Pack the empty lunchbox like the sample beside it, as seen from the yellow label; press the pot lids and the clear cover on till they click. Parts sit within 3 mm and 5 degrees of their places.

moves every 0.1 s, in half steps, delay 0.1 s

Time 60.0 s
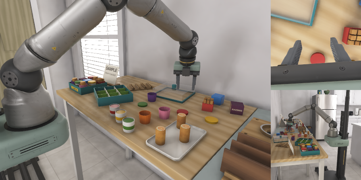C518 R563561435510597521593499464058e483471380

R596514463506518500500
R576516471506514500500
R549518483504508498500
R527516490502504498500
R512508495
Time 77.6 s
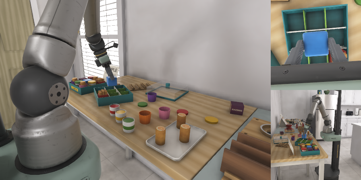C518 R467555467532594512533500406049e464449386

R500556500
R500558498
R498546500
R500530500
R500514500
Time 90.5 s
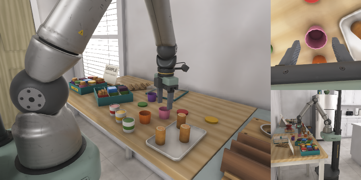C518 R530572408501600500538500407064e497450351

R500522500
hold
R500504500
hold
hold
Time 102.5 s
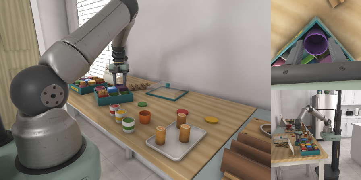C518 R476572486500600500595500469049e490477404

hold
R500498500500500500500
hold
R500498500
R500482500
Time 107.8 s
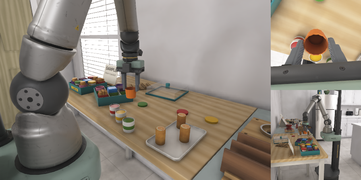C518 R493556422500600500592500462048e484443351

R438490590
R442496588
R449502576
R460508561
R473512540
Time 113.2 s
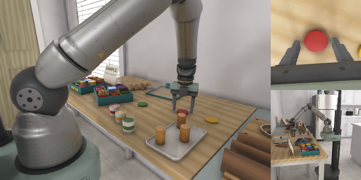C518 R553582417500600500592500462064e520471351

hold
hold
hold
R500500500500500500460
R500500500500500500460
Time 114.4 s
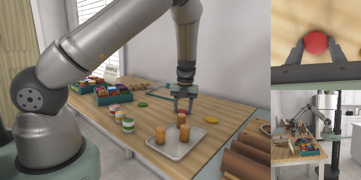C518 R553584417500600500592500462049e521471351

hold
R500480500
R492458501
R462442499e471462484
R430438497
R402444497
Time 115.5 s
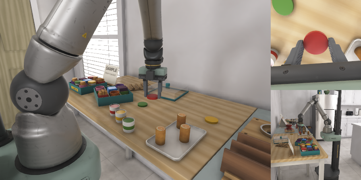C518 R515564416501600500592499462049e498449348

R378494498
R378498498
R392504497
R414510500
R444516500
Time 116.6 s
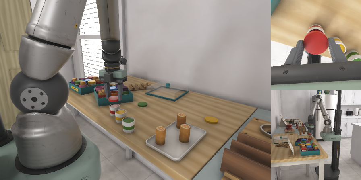C518 R476566415500600500592500462049e478441354

R500530498
R500532500
R500528498e521514519
R500522500
R500518500
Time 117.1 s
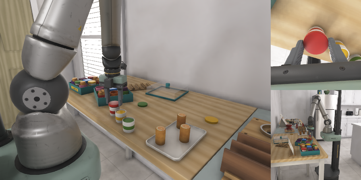C518 R476572415500600500592500462049e483444358

R498514500
R500516500
hold
hold
R500496500
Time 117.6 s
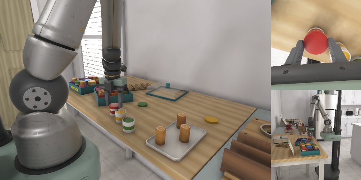C518 R476574415500600500592500462049e484444360

R500474504
R505442522
R511422547
R519428577e512506505
R523444599e536524534
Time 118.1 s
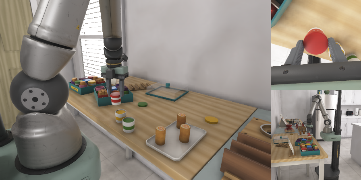C518 R478561423500600500592500462049e480442355

R528462610e544536557
R526474611e543542567
R523486599e535542566
R520496581e526538556
R514504555e517528541
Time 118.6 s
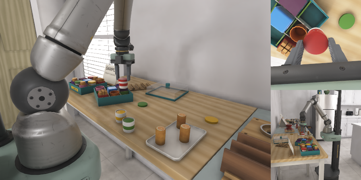C518 R485553451500600500592500462049e491451370

R508510532e510518525
R503506514e505510512
hold
hold
hold
hold
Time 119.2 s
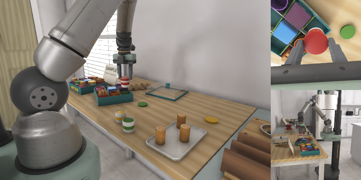C518 R486554457500600500592500462049e494456376

hold
hold
R498500500
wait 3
R500522500498500500500
R500544500
R500558500498500500500
R502558500498500500500
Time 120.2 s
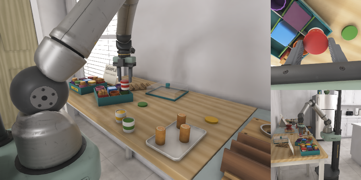C518 R486559457500600499592500462049e494458378

R500546500
R500530500
R498514500
R500504500
hold
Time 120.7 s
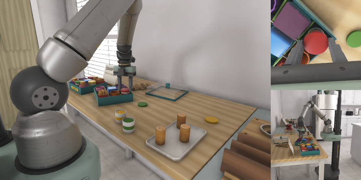C518 R486570457500600498592499462049e496462383

hold
R500500500500500500510
R500500500500500500506
hold
hold
R500492500
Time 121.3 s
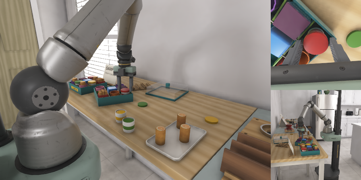C518 R486570457500600498592499462055e496462383

R500474500
R515466489e504488476
R542472469
R567488449
R576506441502500500500
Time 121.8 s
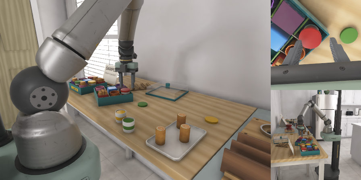C518 R490564454500600498592499462055e497460377

R572524445502500500509
R559534456
R538536471e525512486
R517532487e520514497
R506520496
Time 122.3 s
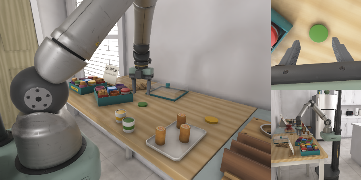C518 R508570441500600500592500462064e503459368

hold
hold
hold
R500516500502502500500
R502532500
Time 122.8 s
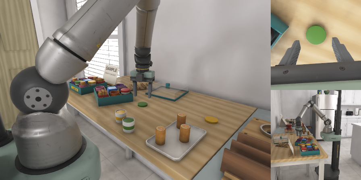C518 R508573441500600500592500461064e505461368

R502540500
R500540500
R500532498
R500522500
R500510500
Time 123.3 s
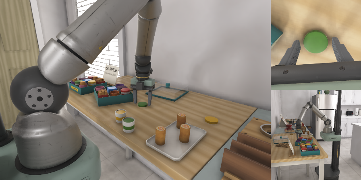C518 R508583441500600500592500461064e507465372

hold
R500500500
hold
R500500500500500500460
R500500500500500500460
R500500500500500500460
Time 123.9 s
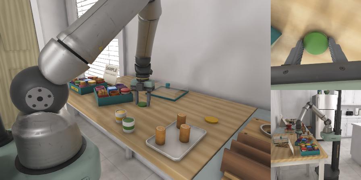C518 R508584441500600500592500461050e507465373

R500500500500500500490
R500500500500500500490
R500500500500500500490
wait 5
Re481488511
Re463480523
Re463480523
R500494500e469482514
R500476500e478480498
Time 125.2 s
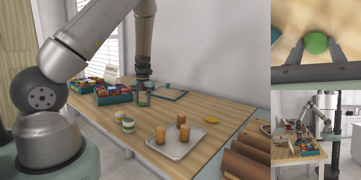C518 R508584441500600500592500461050e501462376

R498450494
R497422484
R492404468
R486402447
R481408427
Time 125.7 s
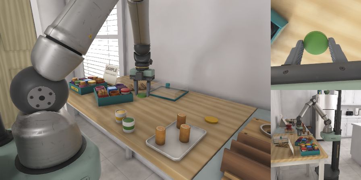C518 R508567437500600501592500461050e493452368

R476418413
R473430404
R471442396
R471452392
R470460390
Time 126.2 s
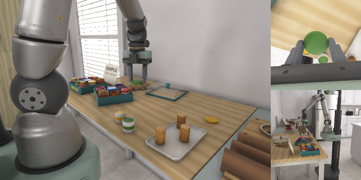C518 R501546412500600501592500461050e464436347

R473470394
R474482406
R479494425
R489504451
R494508472
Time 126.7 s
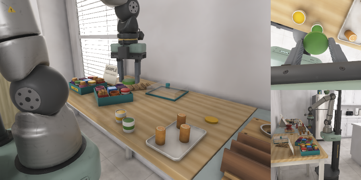C518 R494539386500600501592500461050e428435342

hold
R500502498
hold
hold
R500502500
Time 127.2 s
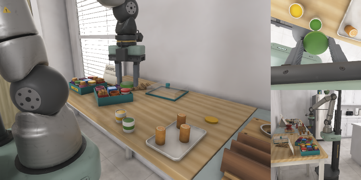C518 R493540382500600501592500461050e426436341

R500512500e500514498
R500526500e498530496
R500540500e500540498
R500550500e506540500
R500552500e506540502
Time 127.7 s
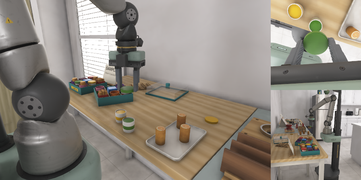C518 R493546382500600501592500461050e427441341

R500542500e500540500
R500540500e500540500
R500540500e500540500
R500538500e498540500
R500538500e498540500
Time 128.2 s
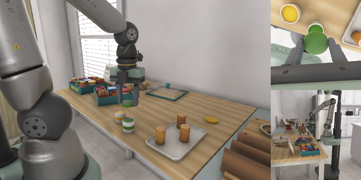C518 R493559382500600501592500461050e428452341

R500536500e496540500
R500524500e490540499
R500510500e492524499
R500502500
hold
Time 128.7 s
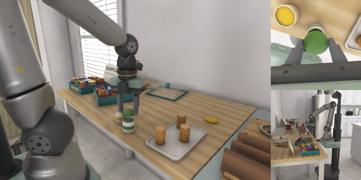C518 R493566382500600501592500461050e426463341

hold
hold
R500516500
R498530502500498500500
R500532502
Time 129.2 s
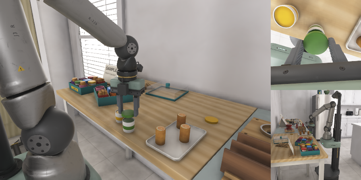C518 R493568383500600501592500461050e427462341

R500528500
R500524500
R498518500
R500514500
R500516500
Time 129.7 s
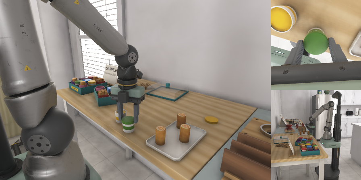C518 R493574383500600501592500462050e433461342

hold
hold
R500500500
R498478502500498500500
R495444516500490500500
R488422535500480500500
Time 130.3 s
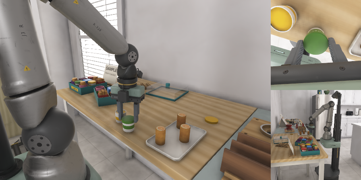C518 R493572383500600501593500462050e431461341

R482424563500472500500
R474436586500464500500
R469452600500460500500e533494508
R467464604500456500500e553492514
R467474608500454500500e575492517
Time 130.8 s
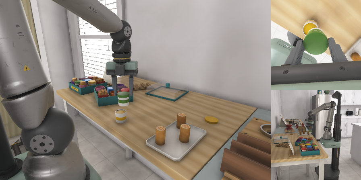C518 R487554402500600500600500491050e429462340

R467482610502454502500
R465486611502452502500
R465488611502450500500
R466492613502450500500
R466498613502452502500
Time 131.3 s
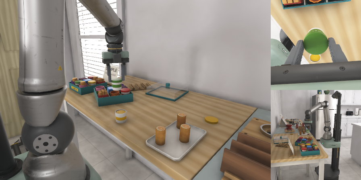C518 R477548432500600500593500536050e457461349

R465502611500454502500
R465504611500456500500
R467508610502460500500
R469512604502464500500
R472516588502472500500
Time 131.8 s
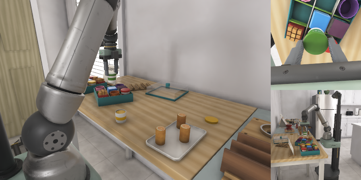C518 R467549464499600500569501572050e479475375

R479520570502480500500
R487520545502486500500
R494518524502492500500
R497510508
hold
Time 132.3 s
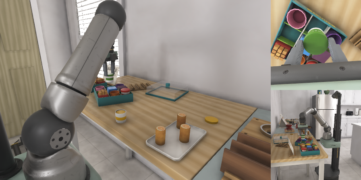C518 R462554480499600500554500584050e480486392

hold
hold
hold
R500520500e508508505
R500544500498498498500e513514511
R500558500
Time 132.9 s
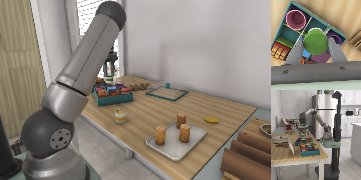C518 R462556481499600501554500584050e481486392

R498558500
R500546498
R500530498
R500514500
hold
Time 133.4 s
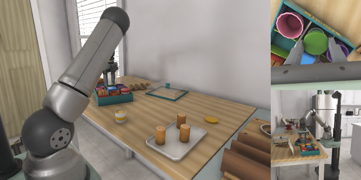C518 R462570480500600500554500584050e483490395

hold
R500500500500500500510
R500500500500500500506
hold
hold
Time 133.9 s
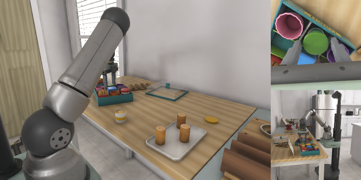C518 R462570480500600500554500584055e483490395

R500490500
R500472500
R517462487500504500500
R550462465500510500500
R578470445500514500500
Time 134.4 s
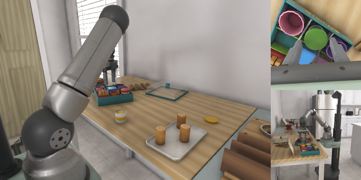C518 R463565479500600500555500584056e483488393

R592482434500516500500
R596492431500520500508e525472428
R597494429500522500500
R597496429498524500500
R597498429498524500500
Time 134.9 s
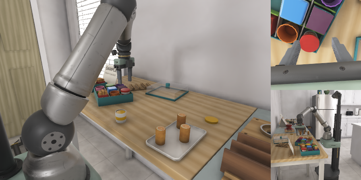C518 R488560462500600501568500573064e489479374

R598500431500526500500
R597502429500526500500
R597502429500526500500
R600504431500528500500e515498459
R597506429498528500500e520502463
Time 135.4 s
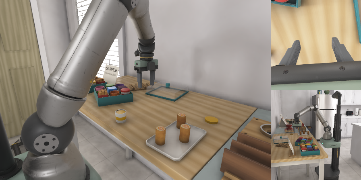C518 R516560442500600500584500554064e491474359

R597506429498526500500e520504467
R598506431500526498500
R597510429500526498500
R596512431500526500500
R598514431500524500500
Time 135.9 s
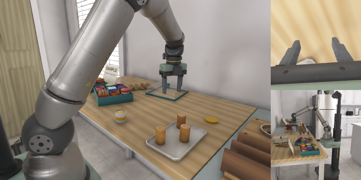C518 R543562422500600500595500530064e497475350

R598518431500522500500
R596520431500520500500
R584524438498518498500
R571528449498514498500e537528483
R550528465500510500500
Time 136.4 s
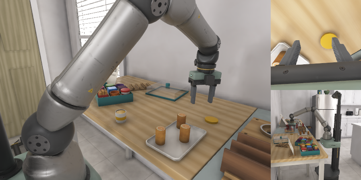C518 R570567403500600500600500509064e506482345

R531526478
R512518493500502498500
hold
hold
hold
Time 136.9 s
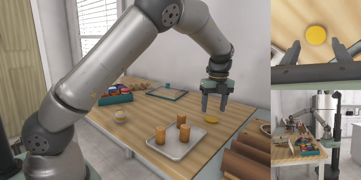C518 R577573398500600500600500504064e512486343

hold
R500516500
R500532500
R500538502
R500538502
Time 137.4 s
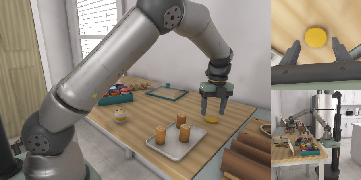C518 R577578398500600500600500504064e513487343

R500532500
R500522498
R500510500
hold
R500500500
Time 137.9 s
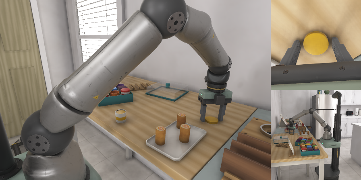C518 R577584398500600500600500504064e515489344

hold
R500500500500500500460
R500500500500500500460
R500500500500500500460
R500500500500500500490
R500500500500500500490
R500500500500500500490
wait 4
R500482500
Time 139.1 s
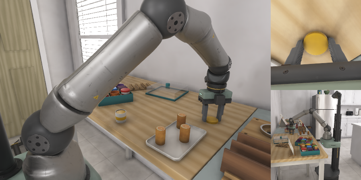C518 R577584398500600500600500504049e515489344

R494462500
R470448500
R442442500
R416446502
R398458503
